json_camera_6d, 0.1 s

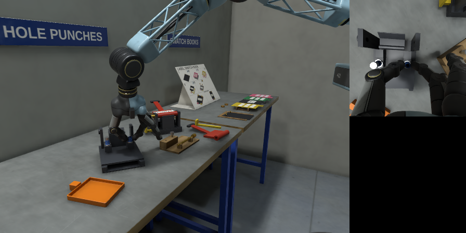R -163 70 873, -7 82 57, 94 -14 32, 14, tips 0 -20 176, 30 103 173, 0 17 178, -30 102 172. Base. Camera 378, -1 -96 -26
{"arm": {"position": [-0.163, 0.070, 0.873], "rotation": [-0.343, -0.552, 0.760, 0.937, -0.140, 0.321], "gripper": 0.014, "thumb": [0.000, -0.020, 0.176], "index": [0.030, 0.103, 0.173], "middle": [0.000, 0.017, 0.178], "ring": [-0.030, 0.102, 0.172]}, "base": [0.000, 0.000, 0.000]}

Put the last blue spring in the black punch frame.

{"arm": {"position": [-0.163, 0.069, 0.873], "rotation": [-0.342, -0.552, 0.761, 0.937, -0.140, 0.320], "gripper": 0.015, "thumb": [0.000, -0.021, 0.176], "index": [0.030, 0.102, 0.173], "middle": [0.000, 0.018, 0.178], "ring": [-0.030, 0.102, 0.172]}, "base": [0.000, 0.000, 0.000]}
